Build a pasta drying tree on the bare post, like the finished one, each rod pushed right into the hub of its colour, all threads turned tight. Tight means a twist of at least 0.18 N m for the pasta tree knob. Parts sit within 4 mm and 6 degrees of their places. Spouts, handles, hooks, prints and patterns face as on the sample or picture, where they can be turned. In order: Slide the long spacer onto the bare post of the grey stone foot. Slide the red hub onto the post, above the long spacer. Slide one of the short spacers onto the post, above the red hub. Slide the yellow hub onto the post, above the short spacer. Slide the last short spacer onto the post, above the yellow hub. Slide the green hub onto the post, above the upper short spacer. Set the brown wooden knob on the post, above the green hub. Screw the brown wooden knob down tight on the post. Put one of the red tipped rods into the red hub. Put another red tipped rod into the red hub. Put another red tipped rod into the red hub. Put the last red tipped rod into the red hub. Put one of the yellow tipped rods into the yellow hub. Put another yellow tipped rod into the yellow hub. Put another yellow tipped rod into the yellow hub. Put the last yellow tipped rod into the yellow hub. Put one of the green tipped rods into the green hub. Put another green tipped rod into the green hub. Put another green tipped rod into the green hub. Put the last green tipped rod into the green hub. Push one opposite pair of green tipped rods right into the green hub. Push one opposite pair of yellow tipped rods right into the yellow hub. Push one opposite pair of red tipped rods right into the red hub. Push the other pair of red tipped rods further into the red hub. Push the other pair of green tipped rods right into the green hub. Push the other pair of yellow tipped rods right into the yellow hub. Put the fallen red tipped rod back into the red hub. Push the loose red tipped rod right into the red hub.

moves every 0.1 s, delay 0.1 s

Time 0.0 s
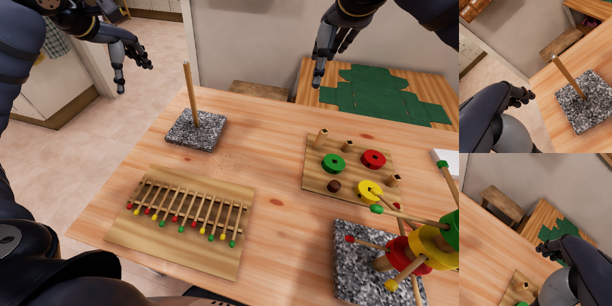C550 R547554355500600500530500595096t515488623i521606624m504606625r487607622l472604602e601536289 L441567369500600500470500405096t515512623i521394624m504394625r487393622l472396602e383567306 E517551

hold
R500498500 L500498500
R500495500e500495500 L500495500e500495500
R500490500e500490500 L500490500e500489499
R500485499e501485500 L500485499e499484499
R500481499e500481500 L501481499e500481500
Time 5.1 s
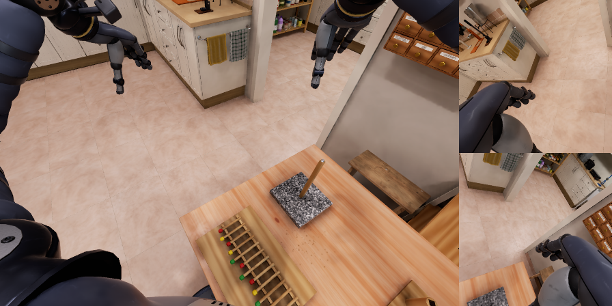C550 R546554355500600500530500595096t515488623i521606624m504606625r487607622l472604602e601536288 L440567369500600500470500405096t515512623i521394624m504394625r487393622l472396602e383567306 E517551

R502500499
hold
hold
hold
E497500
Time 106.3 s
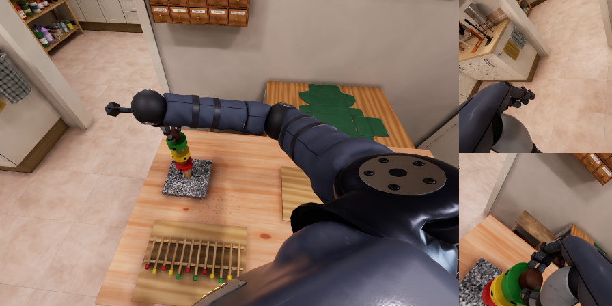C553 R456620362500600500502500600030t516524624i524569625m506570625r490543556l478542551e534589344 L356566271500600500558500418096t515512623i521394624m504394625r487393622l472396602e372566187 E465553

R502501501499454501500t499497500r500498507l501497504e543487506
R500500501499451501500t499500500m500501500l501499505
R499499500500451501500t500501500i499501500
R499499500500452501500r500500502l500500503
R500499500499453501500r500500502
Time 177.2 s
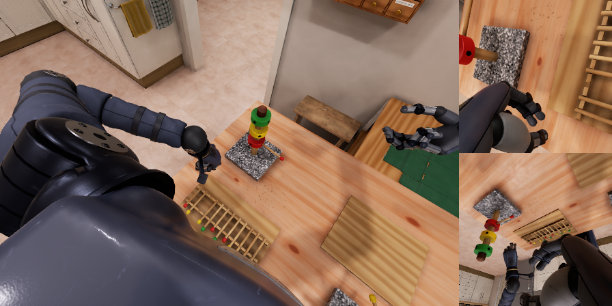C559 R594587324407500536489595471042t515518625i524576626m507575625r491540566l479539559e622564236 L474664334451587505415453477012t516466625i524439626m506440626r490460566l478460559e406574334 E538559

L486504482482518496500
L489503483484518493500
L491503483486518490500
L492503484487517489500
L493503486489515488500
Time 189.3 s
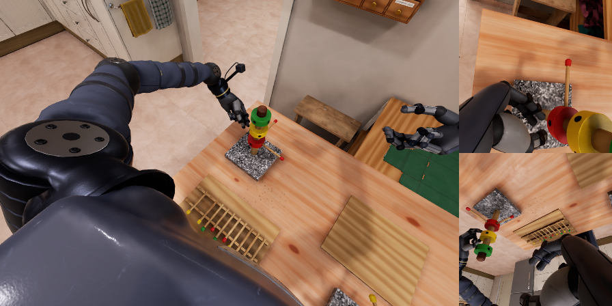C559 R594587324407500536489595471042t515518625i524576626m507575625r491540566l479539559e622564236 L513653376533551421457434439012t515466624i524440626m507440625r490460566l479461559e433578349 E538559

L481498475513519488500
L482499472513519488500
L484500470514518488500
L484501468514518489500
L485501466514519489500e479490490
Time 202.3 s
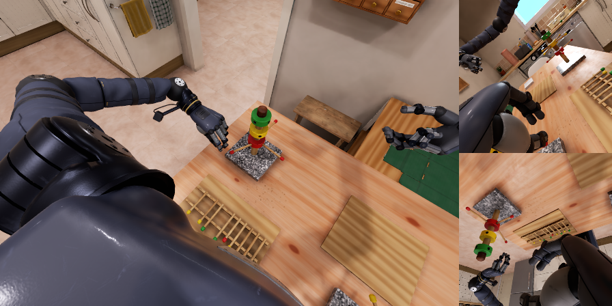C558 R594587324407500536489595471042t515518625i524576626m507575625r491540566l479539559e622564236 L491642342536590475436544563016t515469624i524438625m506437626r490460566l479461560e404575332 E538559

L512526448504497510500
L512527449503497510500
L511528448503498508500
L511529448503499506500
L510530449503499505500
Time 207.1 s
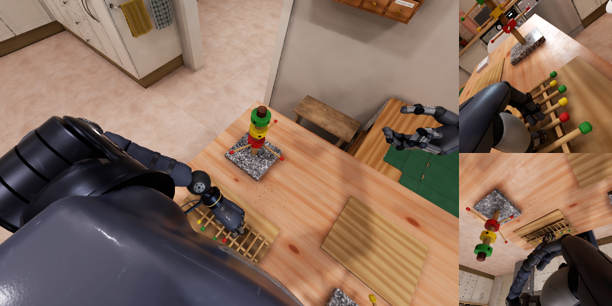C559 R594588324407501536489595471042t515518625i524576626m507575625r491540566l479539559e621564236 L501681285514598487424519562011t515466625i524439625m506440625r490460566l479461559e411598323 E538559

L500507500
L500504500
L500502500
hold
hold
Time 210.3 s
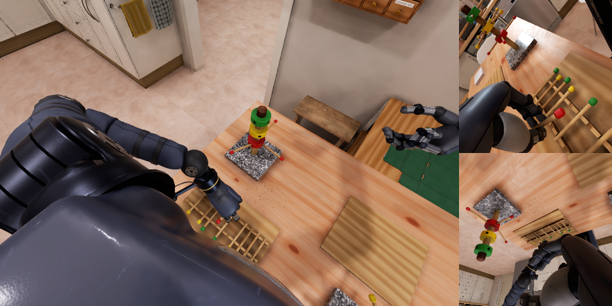C559 R594588324407500536489595471042t515518625i524576626m507575625r491540566l479539559e621564236 L497661297515598509438502578003t515462624i524444625m506444625r490457556l478458551e406586329 E538559

L488482544522513499500
L489486545522513499500
L490489545523513499500
L491491546524513500500
L492494548523513501500
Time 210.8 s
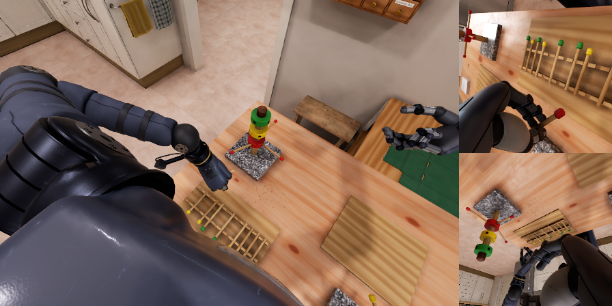C559 R594588324407500536489595471042t515518625i524576626m507575625r491540566l479539559e621564236 L491653323524586544459468585003t515462624i524444625m506444625r490457556l478458551e401570332 E538559

L494496550522513502500
L496498553521514504500
L499500555520516506500
L502504556518518508500
L506507556516519509500
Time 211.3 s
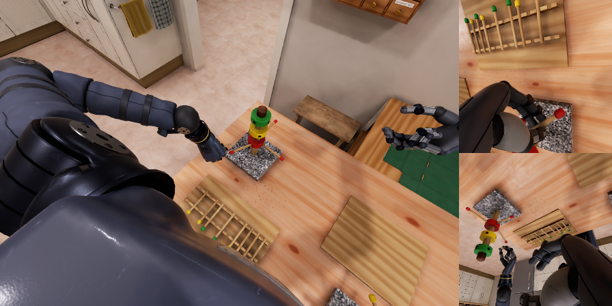C558 R594588324407501536489595471042t515518625i524576626m507575625r491540566l479539559e622564236 L490651353536565567486433573003t515462624i524444625m506444625r490457556l478458551e401567333 E538559

L511509554513520509500
L516512549511521510500
L522514538512522509500
L527515527512521507500
L527512512512518504500t502489496m500505498
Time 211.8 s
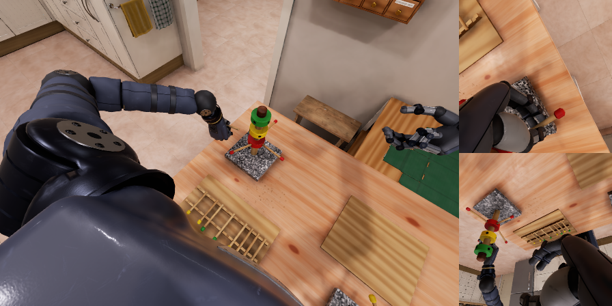C559 R594588324407501536489595471042t515518625i524576626m507575625r491540566l479539559e621564236 L499657379552556564524418553003t515462624i524444625m506444625r490457556l478458551e412577338 E538559

L524508499510514502500
L515504494507508501500
L507501495504503501500
L503501497
hold
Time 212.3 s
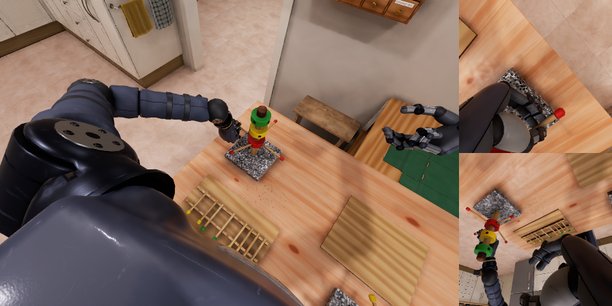C558 R594588324407501536489595471042t515518625i524576626m507575625r491540566l479539559e621564236 L509659379561550561535413536003t516462624i524444625m506444625r490457556l478458551e420584340 E538559

L500500499500500499500
hold
hold
R495494500500497502500
R490490500501493504500
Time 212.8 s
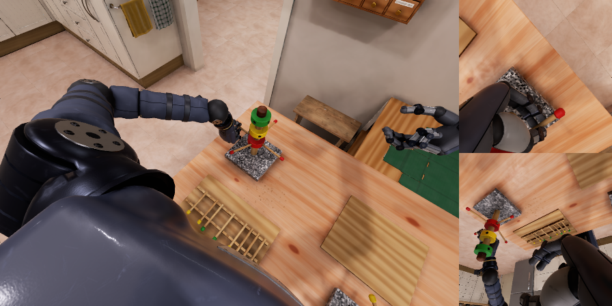C558 R594587324407500536489595471042t515518625i524576626m507575625r491540566l479539559e621564236 L509659379562549561534413536003t516462624i524444625m506444625r490457556l478458551e420584340 E538559

R488490499501493504500
R490492499500495504500
R494495499500498503500
hold
hold
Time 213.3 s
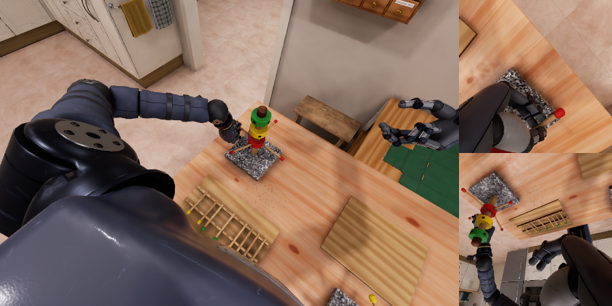C559 R589583324404494527486594471042t515518625i524576626m507575625r491540566l479539559e620564239 L509660379562550561534413536003t516462624i524444625m506444625r490457556l478458551e420584339 E538559

hold
L502500500501500502500
L503500499
L504500497501500502500
L504500496501500501500
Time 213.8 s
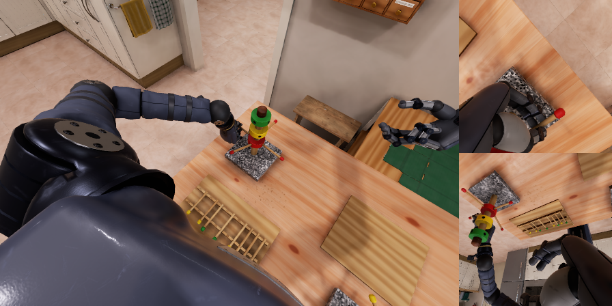C559 R589583324404494528485594471042t515518625i524576626m507575625r491540566l479539559e620565239 L509660379561550562536414535003t516462624i524444625m506444625r490457556l478458551e421585340 E538559

L503500496503500498500
L501501497505500495500
L501501498505500494500
L501501498505500494500
R500500499
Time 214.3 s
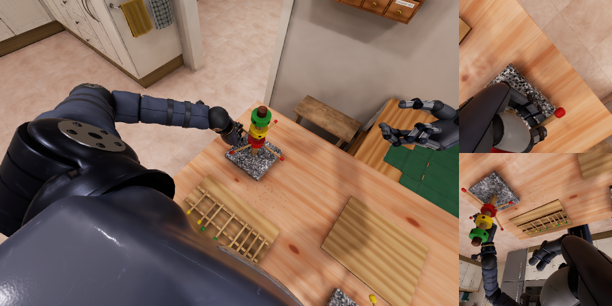C559 R589583324404494528485594471042t515518625i524576626m507575625r491540566l479539559e620565239 L511660378563543565531410530003t516462624i524444625m506444625r490457556l478458551e420586338 E538559

hold
Lt500489497i498507498
hold
hold
L502499498496500504500
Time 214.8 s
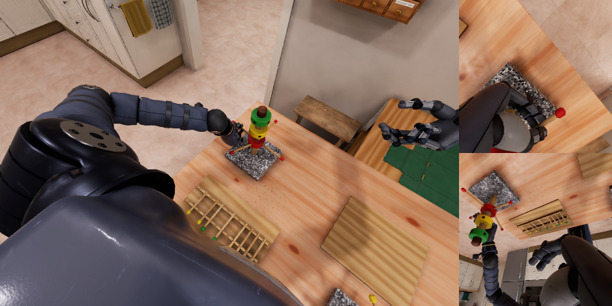C559 R589583324404494528485594471042t515518625i524576626m507575625r491540566l479539559e620565239 L511660378564540566529408527003t516462625i524444626m506444625r490457556l478458551e419587337 E538559

L502498498491500508500
L503498499493501507500
hold
L502499498
Lt498490496
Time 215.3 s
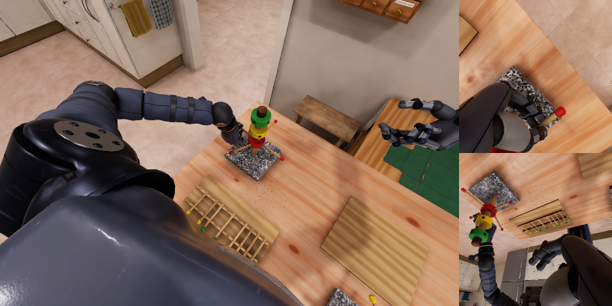C559 R589583324404494528485594471042t515518625i524576626m507575625r491540566l479539559e620565239 L511660377560550562536414535003t517462625i524443626m506443625r490457556l478458551e422586340 E538559

Lt499492498i499505498m500503499
Lt500497499i500502499m500501499
L503499498t500501500i500499500m500499500
Lt500502500i500498500m500498500
L501499498t500503500i499497500m500497500
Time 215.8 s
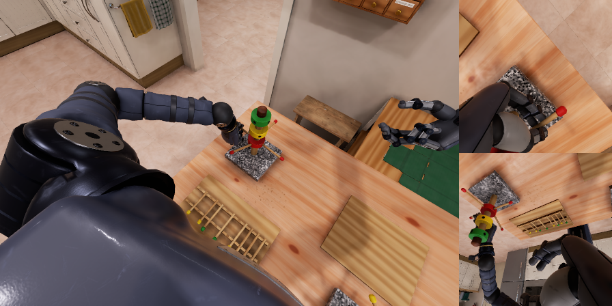C559 R589583324404494528485594471042t515518625i524576626m507575625r491540566l479539559e620565239 L511660377561550562536414535006t517463625i524442626m507442625r490457556l478458551e422586340 E538559

L496497497t500503500i500497500m500497500
L491495495500499500500
L490493496498498500500t499502500m499500500r500500503l500502504
L489492497496496500500m500501500r500501504l500501503
L483486499493491499500i500501500r500502507l501502506
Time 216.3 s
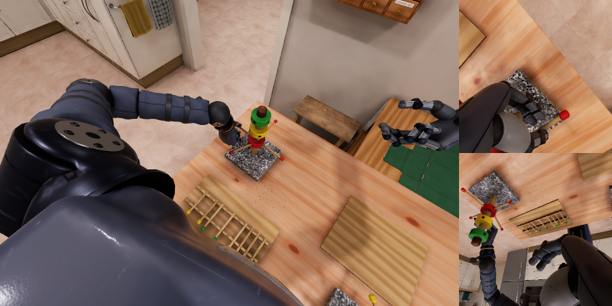C559 R589583324404494528485594471042t515518625i524576626m507575625r491540566l479539559e620565239 L508658375560551562536414536012t517466625i524439626m506439625r490457556l478459551e419584339 E538559

L475481500489485499500t499500500r500501504l501500503
L470481497489480498500r500500504l500500503
L469485490490477496500r500500502l500500502
L474494478489477495500r500500502
L480502468487478495500r500500502
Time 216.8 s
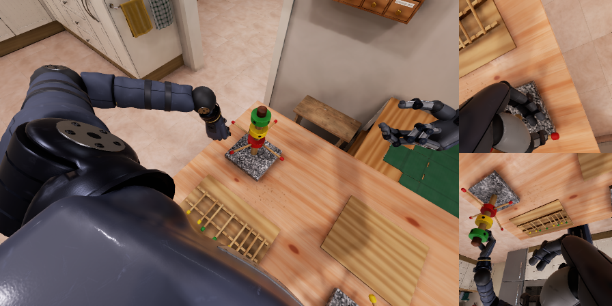C559 R589583324404494528485594471042t515518625i524576626m507575625r491540566l479539559e620565239 L493649372540561568514422561012t515467625i524440626m507440625r490459564l478460558e410574338 E538559

L486507464484480495500r500500502l500500501
L489510464482482496500r500501501
L492511464481483496500
L494512464480483496500l501501501
R500500500 L494513464480484497500
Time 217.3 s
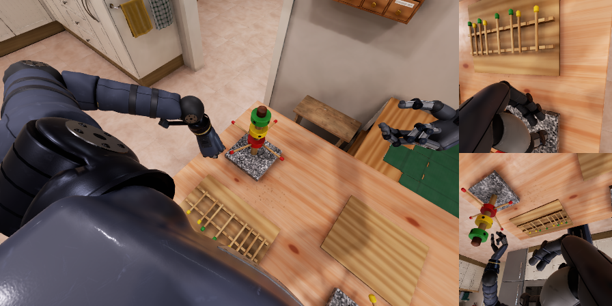C559 R589583324404494528485594471042t515518625i524576626m507575625r491540566l479539559e620565239 L485654352522580556482447583012t515467625i524440626m507440625r490460566l478460559e404569334 E538559

L494513464480484497500
L495514463479484497500
L496516462479485497500
L497517461480485497500
L497518459480484498500
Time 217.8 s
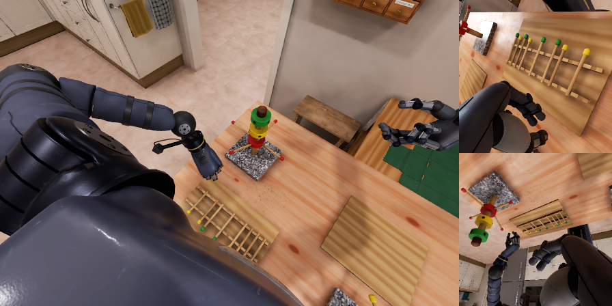C559 R589583324404494528485594471042t515518625i524576626m507575625r491540566l479539559e620565239 L482663330514595527454482587012t515467625i524440626m507440625r490460566l479461560e401570332 E538559

L497520457479484498500
L496521456480484498500
L497520461483485499500
L498518468485487499500
L499513479489491499500e501511496
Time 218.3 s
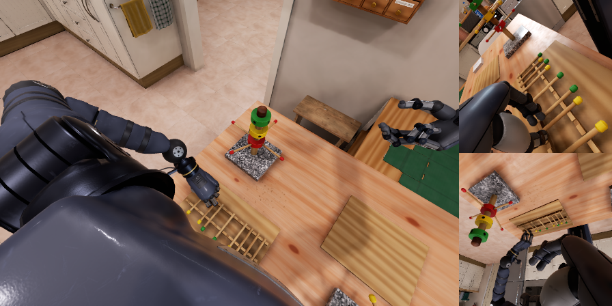C559 R589583324404494528485594471042t515518625i524576626m507575625r491540566l479539559e620565239 L480674307513599495430513570012t515467625i524440626m507440625r490460566l479461560e401576328 E538559

L499508490494494499500
L500504497497497500500
L500501499499499500500
hold
hold
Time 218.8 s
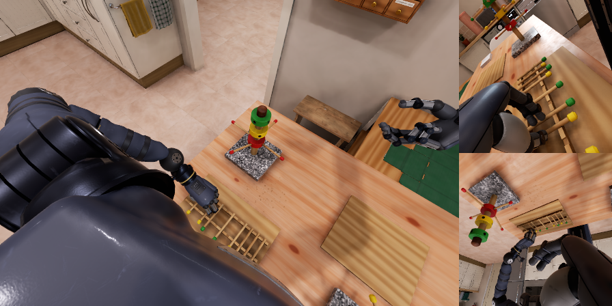C559 R589583324404494528485594471042t515518625i524576626m507575625r491540566l479539559e620564239 L480677302514598487424519562012t515467625i524440626m507440625r490460566l479461560e401579327 E538559

L500502500
L500505500
L501508499
L501510499500501500500
L500511499
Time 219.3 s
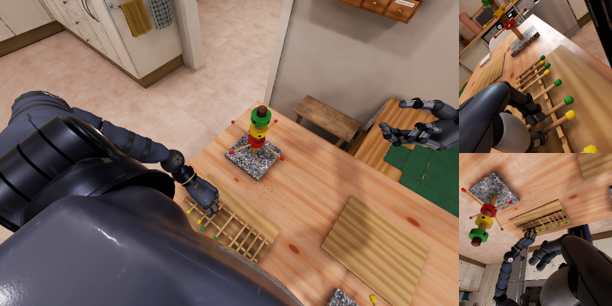C559 R589583324404494528485594471042t515518625i524576626m507575625r491540566l479539559e620564239 L480680302514598487424519563012t515467625i524440626m507440625r490460566l479461560e401581326 E538559

L500510500
L500507500
L500504500
hold
hold
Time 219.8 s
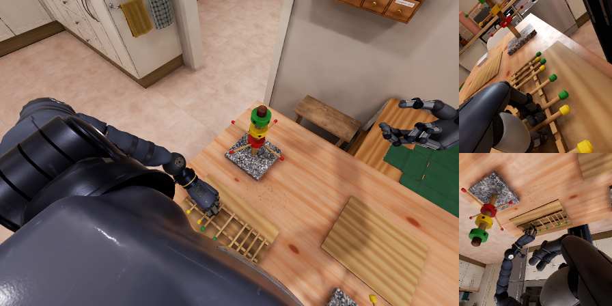C559 R589583324404494528485594471042t515518625i524576626m507575625r491540566l479539559e620564239 L480684302514598487425519563012t515467625i524440626m507440625r490460566l479461560e402585325 E538559

L500500500
hold
Lt500495500i500506500m500505500
Lt500494500i500507500
L501500500501499499500t500494499i500508499m500506499
Lt500497499i499504499m500501499
Lt500493497i499504498m499503498l500500499
Lt501488496i498505498m499504498r500500497l500500497
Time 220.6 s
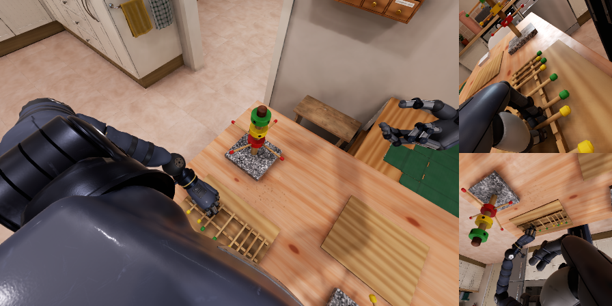C559 R589583324404494528485594471042t515518625i524576626m507575625r491540566l479539559e620564239 L480684302515598488425519563005t515464625i524445626m507444626r490460566l479461560e402585325 E538559

Lt501487496i499506498m499505498l501500497
Lr500500497
Li499507497r500500497l501499497
L500498500i498507497m500506497
L500494500r500500497l500500498
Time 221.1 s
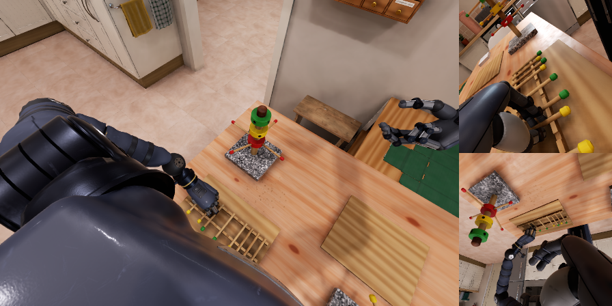C559 R589583324404494528485594471042t515518625i524576626m507575625r491540566l479539559e620564239 L480684302515598488425519563003t515463624i525445626m506444625r490460562l479461556e402585325 E538559

L500490500r500500497l500500498
L500488500
L500487500
L500488500t502488496m500505498r499499498l500499498
L500492500
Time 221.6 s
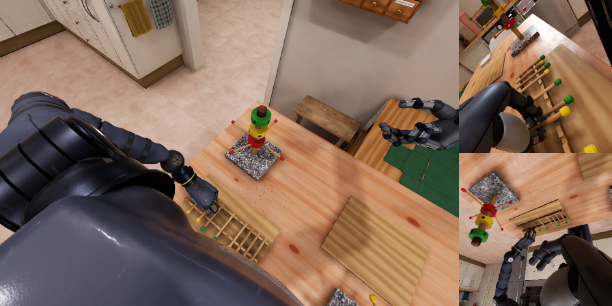C559 R589583324404494528485594471042t515518625i524576626m507575625r491540566l479539559e620564239 L480678302515598488425519563003t515463624i524445626m506444625r491460559l479460553e401581326 E538559

L500495500
L500497500r500498499l500499499
hold
hold
hold
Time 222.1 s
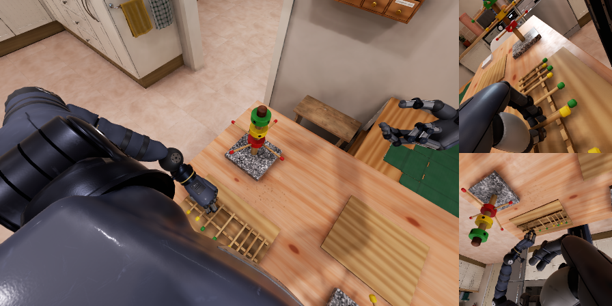C559 R589583324404494528485594471042t515518625i524576626m507575625r491540566l479539559e620564239 L480676302515598488425519563003t515463624i524445626m507444625r490458556l478459551e400579326 E538559

L500497502496496502500
L501493505493490503500
L501489511489485504500
L501485517486482506500
L502482522485480507500
